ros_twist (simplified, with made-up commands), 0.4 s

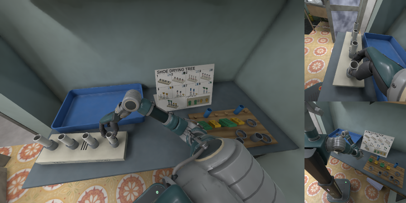R 422 -26 976, -27 31 -91, 76 65 0, 23, tips 18 26 124, 25 64 125, 7 65 125, -10 43 56, -22 42 51. Base. Head -37 48. Camera 116 -50 1476, 53 -40 -75, -60 -80 0

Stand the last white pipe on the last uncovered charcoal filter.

twist: {linear: {x: 0.000, y: 0.000, z: 0.000}, angular: {x: 0.00, y: 0.00, z: 0.00}}
gripper: {position: 0.029}
thumb: {thumb_x: 0.000, thumb_y: -0.053, thumb_z: 0.013}
index: {index_x: 0.005, index_y: 0.031, index_z: 0.008}
middle: {middle_x: 0.002, middle_y: 0.026, middle_z: 0.008}
ring: {ring_x: 0.000, ring_y: 0.000, ring_z: 0.000}
little: {little_x: 0.000, little_y: 0.000, little_z: 0.000}
cmd_vel: {linear: {x: 0.000, y: 0.000}, angular: {z: 0.000}}
head: {pan: 0.00, tilt: 0.00}
